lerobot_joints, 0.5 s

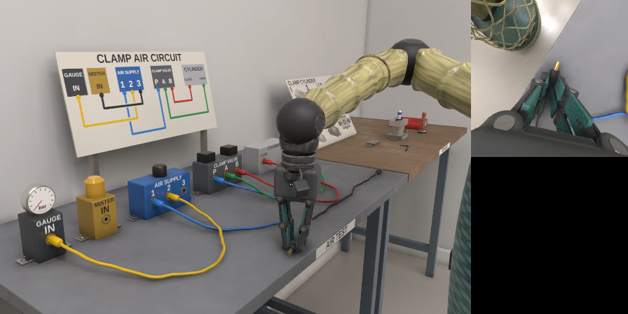R joints 109 35 76 133 99 78 -19, 494 -19 22, 0 0 -100, 92 40 0, 14. Torso joints 516. Camera 52 607 377, 67 -70 -25, -72 -69 0
{"j1.pos": 109.0, "j2.pos": 35.0, "j3.pos": 76.0, "j4.pos": 132.7, "j5.pos": 99.4, "j6.pos": 77.5, "j7.pos": -18.7, "grip.pos": 13, "t1.pos": 515.7}

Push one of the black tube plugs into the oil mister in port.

{"j1.pos": 114.2, "j2.pos": 35.1, "j3.pos": 80.4, "j4.pos": 133.2, "j5.pos": 95.9, "j6.pos": 75.7, "j7.pos": -5.4, "grip.pos": 0, "t1.pos": 516.7}
